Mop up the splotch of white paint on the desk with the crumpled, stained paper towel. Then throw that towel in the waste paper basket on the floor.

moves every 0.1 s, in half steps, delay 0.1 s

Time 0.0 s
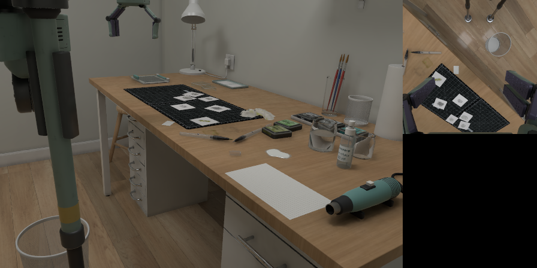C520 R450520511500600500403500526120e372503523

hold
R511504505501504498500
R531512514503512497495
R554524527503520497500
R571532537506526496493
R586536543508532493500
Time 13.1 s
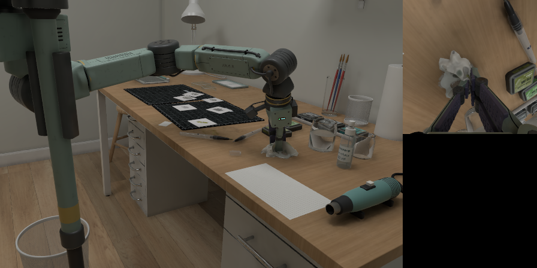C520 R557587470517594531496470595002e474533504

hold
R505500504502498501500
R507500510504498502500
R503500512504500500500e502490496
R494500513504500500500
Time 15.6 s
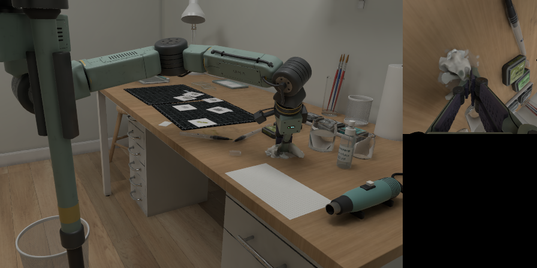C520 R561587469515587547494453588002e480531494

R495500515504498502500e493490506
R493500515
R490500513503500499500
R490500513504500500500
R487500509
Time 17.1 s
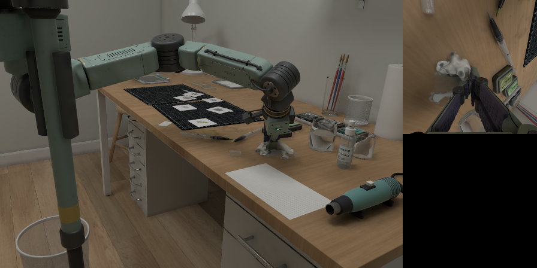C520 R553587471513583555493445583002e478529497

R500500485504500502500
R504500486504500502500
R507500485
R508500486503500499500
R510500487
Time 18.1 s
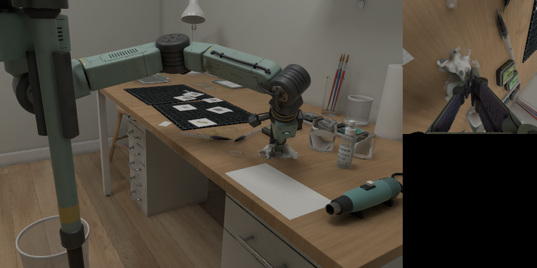C520 R556584465512581558493442581002e482528490

R500428500e493462492
R500432500
R500450500
R500472500
hold
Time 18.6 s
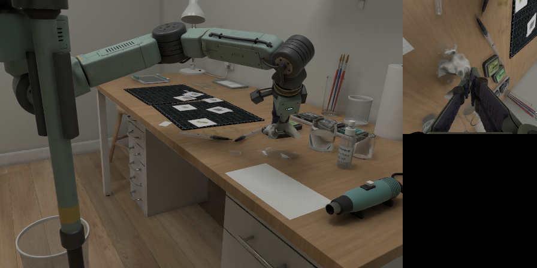C520 R556569465512581558493442581002e480521489

hold
hold
hold
hold
hold
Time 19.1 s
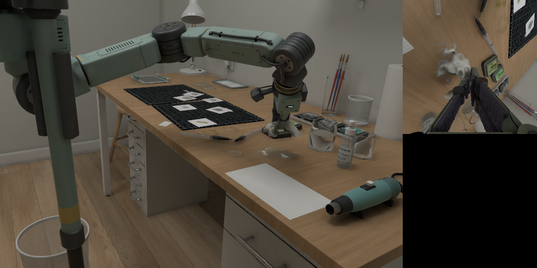C520 R556569465512581558493442581002e480521488

hold
R488510503502506505500
R473520505501514512500
R459528508501520518500
R452534509499524522500e482502536
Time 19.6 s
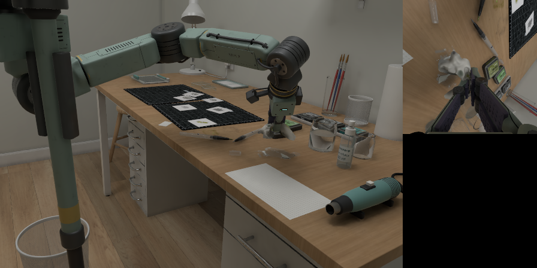C520 R551573466511581558504442581002e478522492

R449538510500526524500
R454536510500526524500
R467530505501520518500
R479526504500512511500
R488526503499504506500e498504505
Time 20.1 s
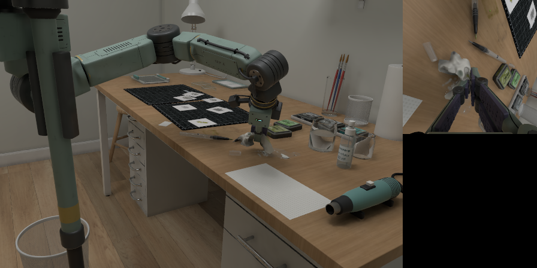C520 R541581468509582556529444578002e475524500

R493530501e498494499
R499526502e500490496
R501518503500500500500e500490496
R502510505e499494497
R501504507502500501500
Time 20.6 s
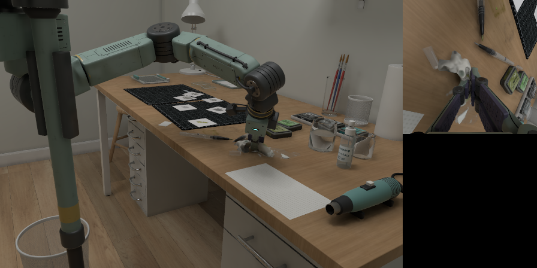C520 R541587469508582556530444577002e474522499

R501500507
R501500507
R501500507
R503500508501500503500
R506500507
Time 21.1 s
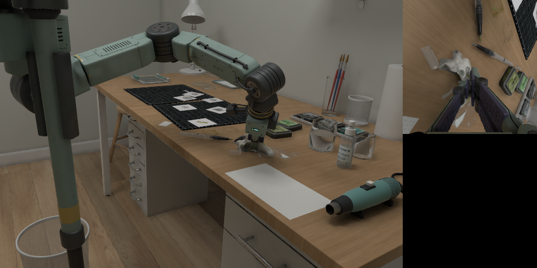C520 R541587471507582557531444577002e474522499

R506500507
R507500508502502501500
R510500507
R514500504502500501500
R514500504501500503500
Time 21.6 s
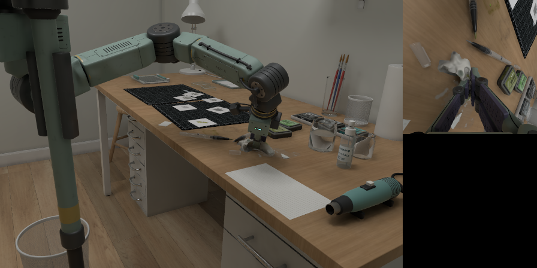C520 R544587472506581558531443576002e475523498

R514500504
R514500504502500501500
R515500500502500501500
R515500496502500501500
R514500493502500501500
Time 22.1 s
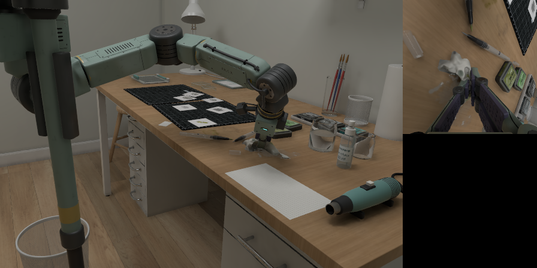C520 R547587472505581559532443576002e477524496

R514500493502500501500
R512500492
R512500492502502501500
R512500492
R513500491501500503500e512498479
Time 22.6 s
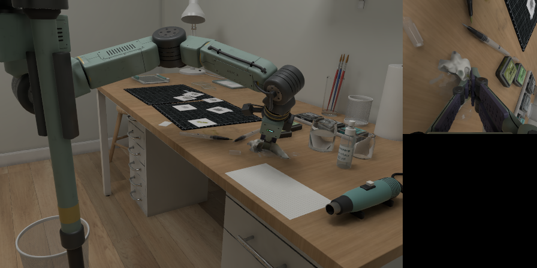C520 R550587471505580560533442575002e480525492

R510500492501500503500
R508500493502500501500
R506500492502500501500
R507500490504500502500
R504500491
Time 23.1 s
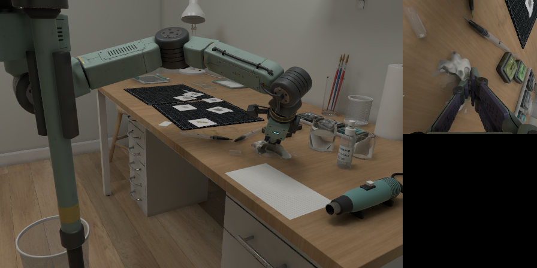C520 R553587468503579561534441573002e482525488

R504500491501500503500
R504500491501500503500
R504500491
R504500491502502501500
R504500491
